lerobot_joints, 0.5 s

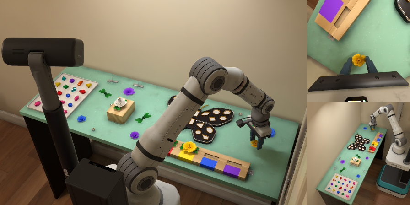R joints 33 40 99 -1 41 10, 528 -306 59, 1 -1 -100, 68 73 -1, 41. Torso joints 462. Base. Camera -612 -449 1267, 66 36 -66, 44 -90 -5
{"j1.pos": 33.0, "j2.pos": 39.6, "j3.pos": 99.1, "j4.pos": -0.7, "j5.pos": 40.6, "j6.pos": 10.3, "grip.pos": 37, "t1.pos": 461.7, "forward.pos": 0.0, "left.pos": 0.0, "turn_left.pos": 0.0}

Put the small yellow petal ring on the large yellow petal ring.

{"j1.pos": 24.7, "j2.pos": 27.6, "j3.pos": 118.6, "j4.pos": -0.4, "j5.pos": 33.3, "j6.pos": 7.5, "grip.pos": 27, "t1.pos": 461.7, "forward.pos": -0.2, "left.pos": 0.0, "turn_left.pos": 0.0}
